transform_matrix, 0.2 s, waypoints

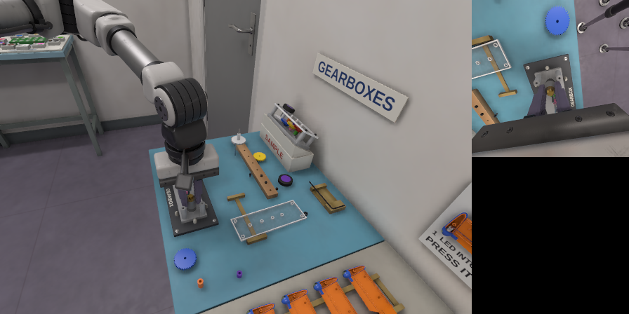R 508 -286 48, 0 0 -100, -75 66 0, 18. Base. Camera 241 -512 444, 70 33 -63, 47 -88 5
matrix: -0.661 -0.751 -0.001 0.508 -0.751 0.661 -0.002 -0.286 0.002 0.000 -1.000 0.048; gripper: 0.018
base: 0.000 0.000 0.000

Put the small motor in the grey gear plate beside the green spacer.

matrix: -0.659 -0.752 0.005 0.508 -0.752 0.659 -0.001 -0.286 -0.002 -0.005 -1.000 0.046; gripper: 0.010
